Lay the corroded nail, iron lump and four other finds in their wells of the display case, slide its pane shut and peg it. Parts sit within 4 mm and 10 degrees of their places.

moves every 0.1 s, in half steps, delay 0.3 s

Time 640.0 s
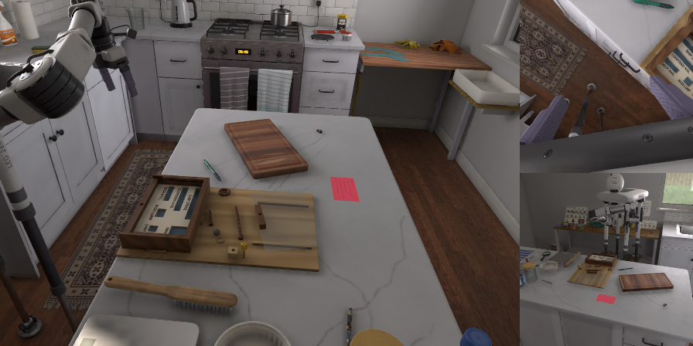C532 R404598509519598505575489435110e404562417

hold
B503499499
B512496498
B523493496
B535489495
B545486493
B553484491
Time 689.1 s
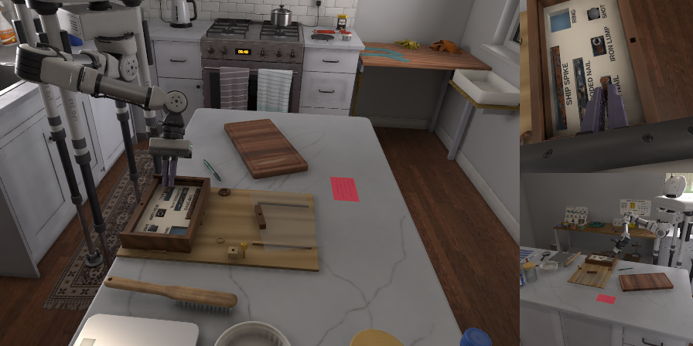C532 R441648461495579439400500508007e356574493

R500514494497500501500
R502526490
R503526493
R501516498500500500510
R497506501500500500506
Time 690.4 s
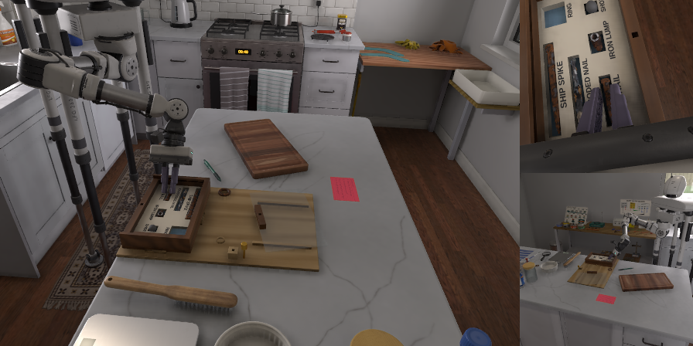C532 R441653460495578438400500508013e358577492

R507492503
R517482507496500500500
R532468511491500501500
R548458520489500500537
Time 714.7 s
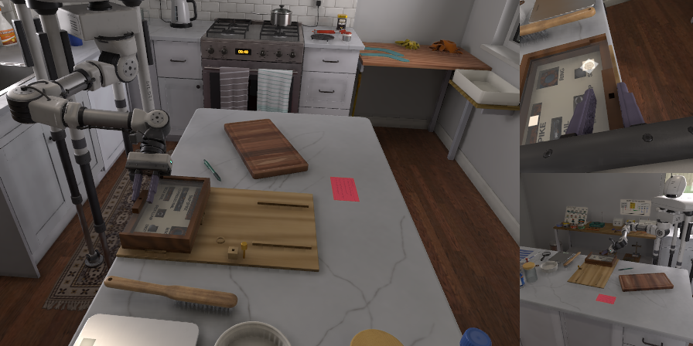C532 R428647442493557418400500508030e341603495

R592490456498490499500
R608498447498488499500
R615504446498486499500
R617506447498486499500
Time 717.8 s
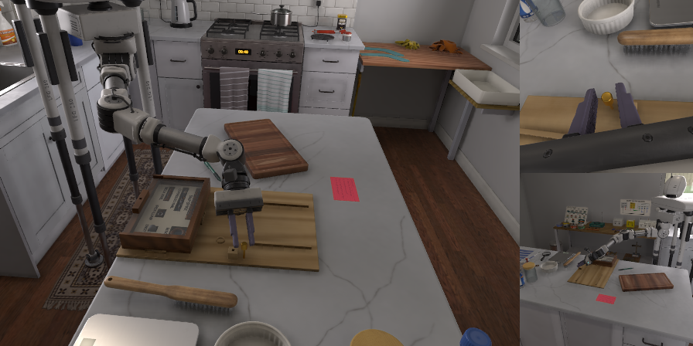C532 R496649405515554417402500482026e403606489

hold
hold
hold
R500492500
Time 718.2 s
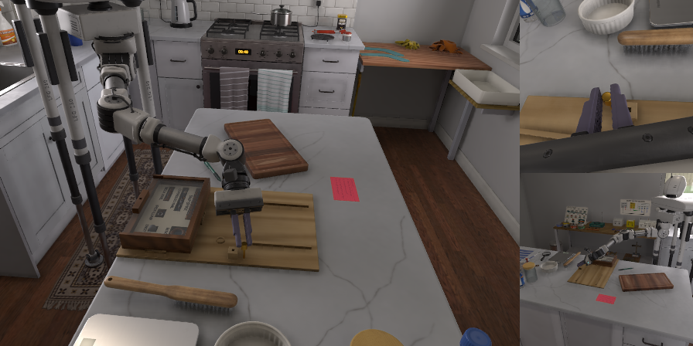C532 R496649405515554417402500482013e403606490

R500480500
R500458500
R497442501
R484436508
R466442519
R438458531
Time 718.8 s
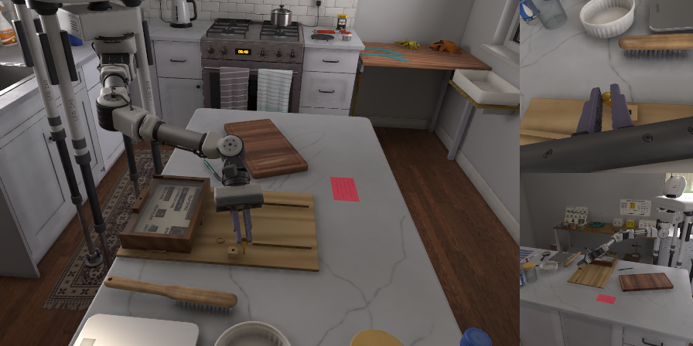C532 R496644405515554418402500482013e403604489

R414476545499500502500
R398490553e380482492
R389498558
R384504560
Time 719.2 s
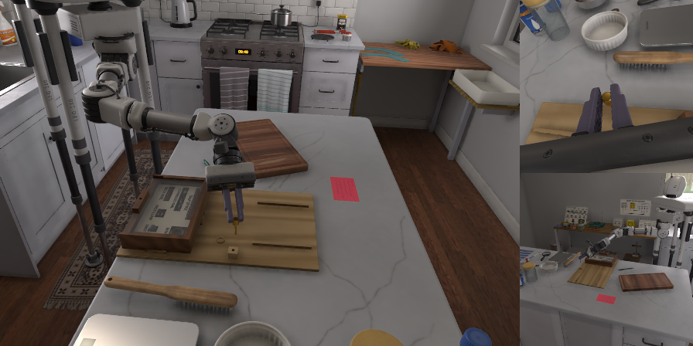C532 R489633409516554418402500482013e393598487

R383504562
R383502562e383494525
R385502563e385492533
R386502561e387494542
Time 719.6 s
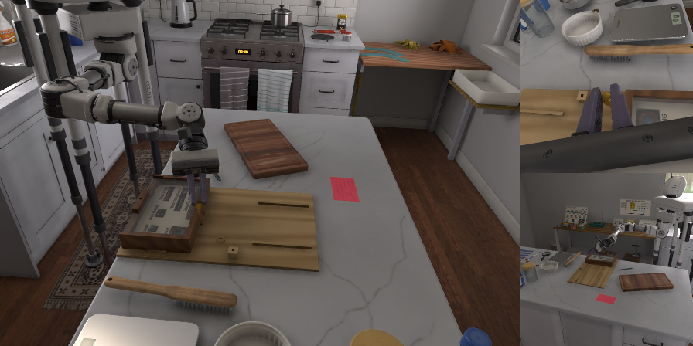C532 R466631421516554417402500481013e367596487

R389506558e391494550
R412514546
R441518532
R469514517
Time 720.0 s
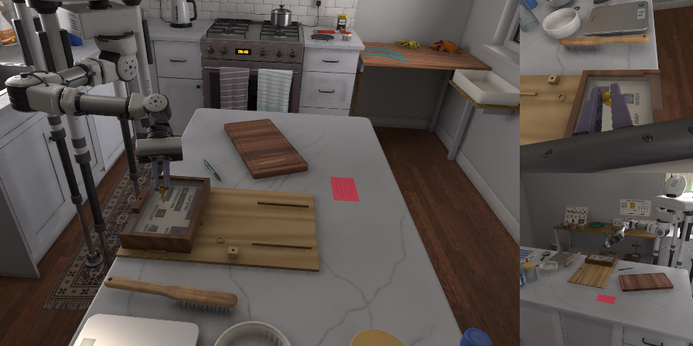C532 R442631435515554417402500481013e342594494

R486508507
hold
hold
hold
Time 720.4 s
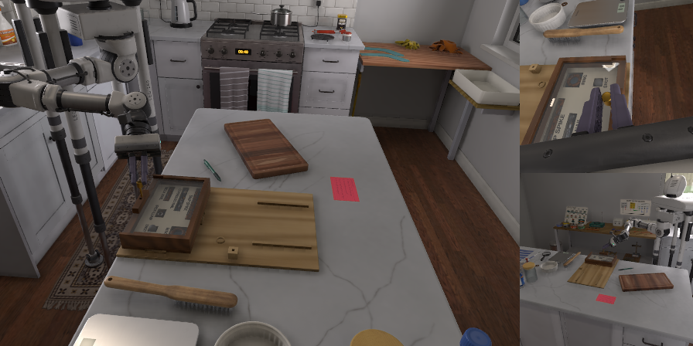C532 R428634442515554417402500482013e328595502

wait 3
R500502500
R499506497501502498500
R499510497
R501510498
R500510500
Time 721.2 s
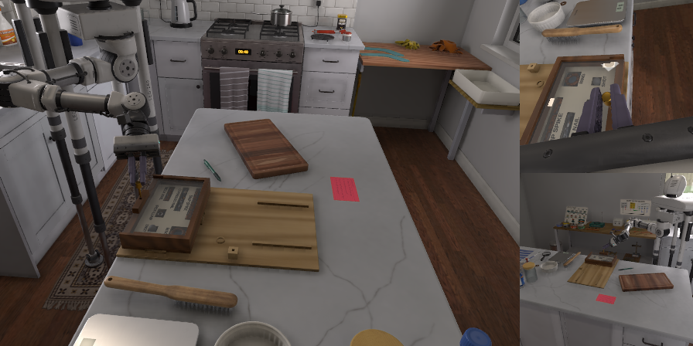C532 R427634443515554417402500482013e328596502

R500512500
R500512500
R500512500
R500510500
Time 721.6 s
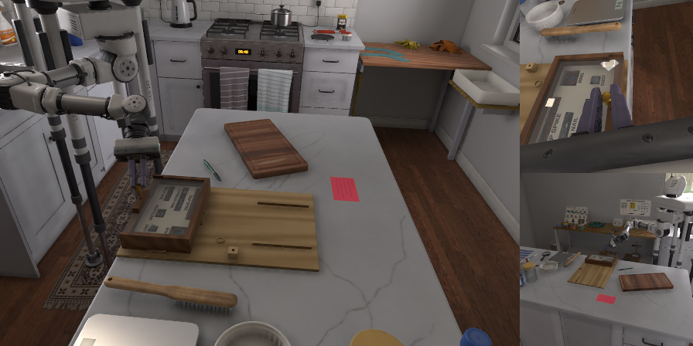C532 R427637442515555418402501483013e328597502

R500510500
R500512500
R500512500
R500510500
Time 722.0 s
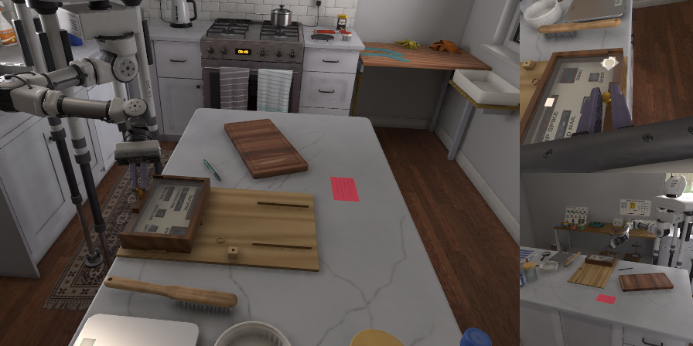C532 R427639442515555418402501483013e328599502

R500512500
R501516498500500500500
R501516498
R501518498
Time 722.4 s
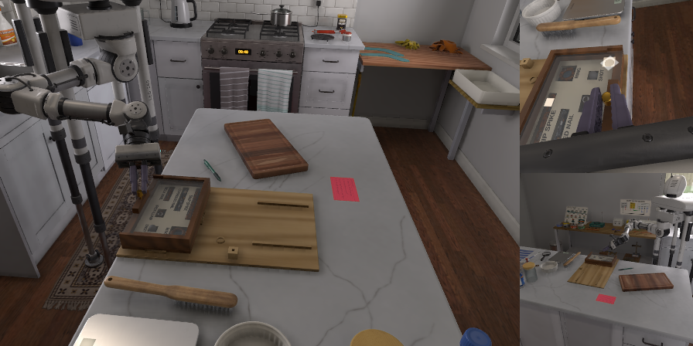C532 R427641442515554417402500483013e328600502

R501522498e503504499
R502522496
R502520496
R501520498
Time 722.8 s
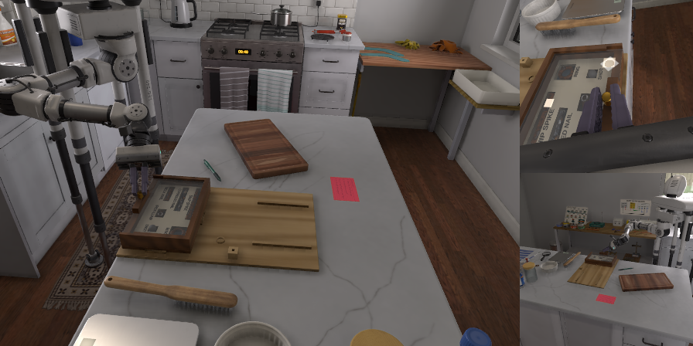C532 R427643443515554417402500483013e328601502

R501522498
hold
R502502496502500501500
hold
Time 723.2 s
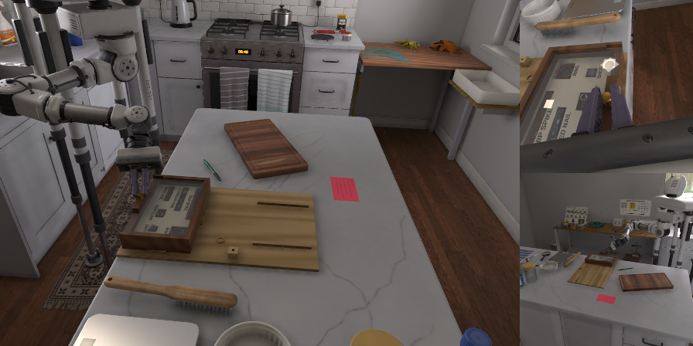C532 R427644443515553416402500483013e328602502

hold
hold
hold
hold
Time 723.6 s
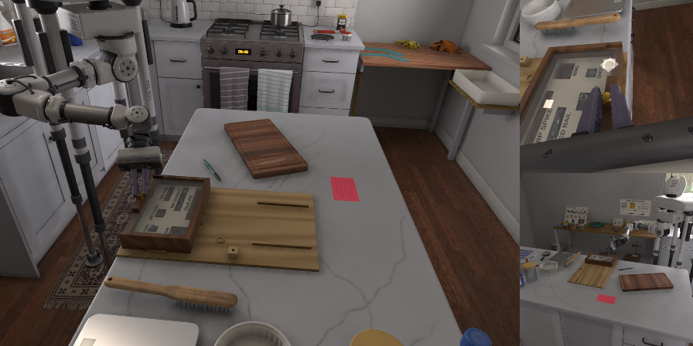C532 R427644443515553417402500483013e328601502

R500500500
hold
hold
hold
R501502498500500500514
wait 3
R500500500
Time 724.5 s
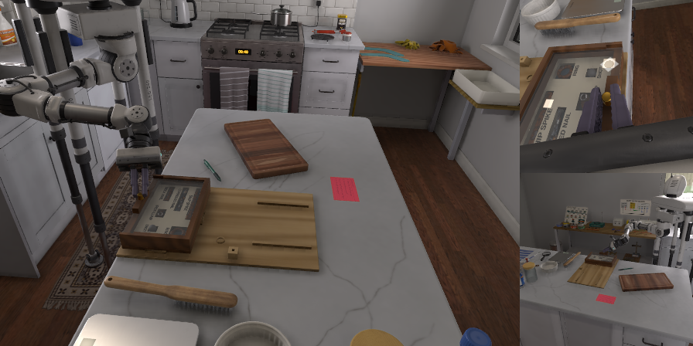C532 R427644443515553417402500483013e328601502

hold
R499498502
R498490504
R497478507503500499540
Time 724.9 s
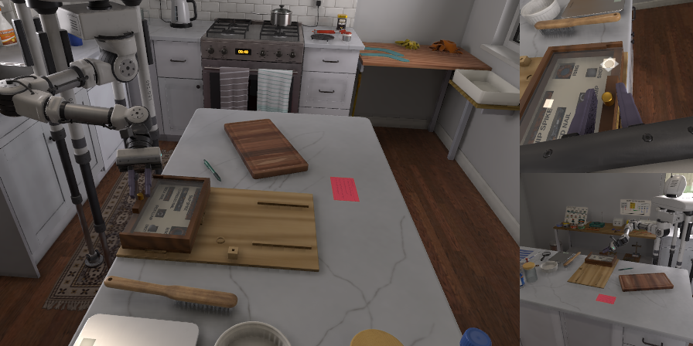C532 R427644442515553417402500483027e328602502

R493458521503500499540
R492442536502500501540
R492440540499500502540
R494448536500500500532e492464508
